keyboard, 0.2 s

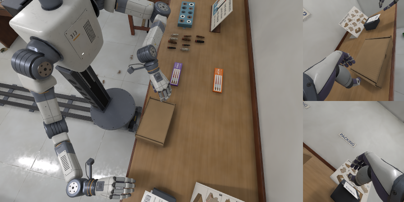R -110 730 -38, 89 45 -5, 46 -88 10, 22, tips 15 29 124, 21 66 125, 4 67 125, -12 67 121, -28 69 109. L 18 724 375, 7 99 -12, -52 14 84, 51, tips 15 -14 124, 21 -80 125, 4 -81 125, -12 -81 122, -28 -83 109. Base. Camera 1676, -3 90 42, 100 3 0

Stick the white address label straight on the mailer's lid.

R> a9 f5 s15 i1 e5 l6 thumb 0 0 1 index 0 -1 0 middle 0 -3 0 ring 0 -2 0
